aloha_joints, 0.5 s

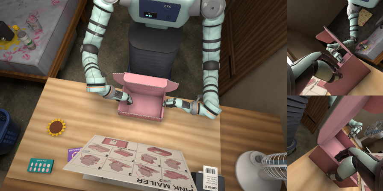R joints 49 26 -13 93 107 -117 -11, 524 -110 791, 0 2 -100, 2 100 2, 33, tips 13 19 104, 17 65 105, 3 65 105. L joints 40 22 1 83 133 -103 -39, 524 105 825, 0 -68 -73, 2 73 -68, 12, tips 13 -27 105, 18 -51 105, 4 -52 105. Torso joints 156. Base. Camera 820 -4 1600, -39 -1 -92, -14 99 5
[0.705, 0.387, 0.013, 1.451, 2.313, -1.806, -0.673, 0.15, 0.013, -0.027, 0.105, 0.018, -0.051, 0.105, 0.004, -0.052, 0.105, 0.854, 0.456, -0.234, 1.618, 1.865, -2.034, -0.184, 0.41, 0.013, 0.019, 0.104, 0.017, 0.065, 0.105, 0.003, 0.065, 0.105, 0.156, 0.000, 0.000, 0.000]

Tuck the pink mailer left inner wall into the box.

[0.704, 0.383, 0.001, 1.440, 2.293, -1.810, -0.674, 0.00, 0.013, -0.027, 0.105, 0.018, -0.051, 0.106, 0.004, -0.040, 0.101, 0.788, 0.443, -0.136, 1.600, 1.929, -1.977, -0.314, 0.30, 0.013, 0.023, 0.103, 0.017, 0.059, 0.105, 0.003, 0.061, 0.105, 0.156, 0.000, 0.000, 0.000]
